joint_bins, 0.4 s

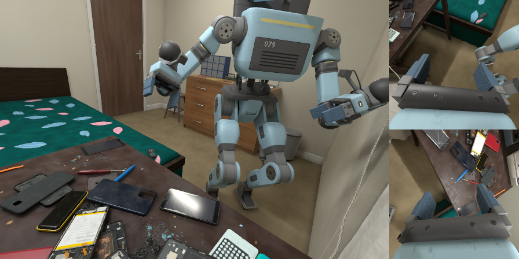R joints -13 39 26 125 38 -82 147, 458 -558 214, 61 -12 -78, 43 -78 46, 88. L joints 28 2 -27 98 -111 96 -68, 517 -30 212, -24 -79 -57, -90 40 -17, 94. Torso joints 306. Camera 1017 -533 351, -91 15 -39, 12 99 10

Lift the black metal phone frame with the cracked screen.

185 143 49 89 106 109 120 231 128 128 128 128 128 128 128 255 127
